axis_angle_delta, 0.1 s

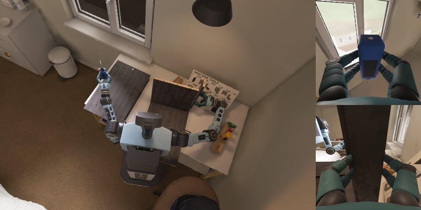R 479 -354 942, 13 99 0, 99 -13 0, 59, tips 19 -38 130, 19 38 131, -19 37 131, -19 -38 131. L 533 418 1007, 93 25 26, -25 97 -2, 34, tips 18 27 131, 19 -23 129, -19 -24 129, -19 27 132. Base. Camera -308 -12 2448, 41 -2 -91, 13 -99 8

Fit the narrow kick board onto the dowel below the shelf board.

right position: -0.2 0.1 0.0; rotation: 0.14 0.12 0.98 0.4; gripper: 4.5; thumb: 0.0 4.1 -1.4; index: 0.1 -6.0 -3.7; middle: 0.1 -6.0 -3.7; ring: 0.1 6.1 -3.5
left position: 0.0 0.0 0.1; rotation: -0.31 -0.95 -0.01 0.1; gripper: 1.9; thumb: 0.0 -4.2 -2.1; index: 0.1 5.1 -4.6; middle: 0.1 5.1 -4.5; ring: 0.1 -5.6 -4.0
base: 0.0 0.0 0.0
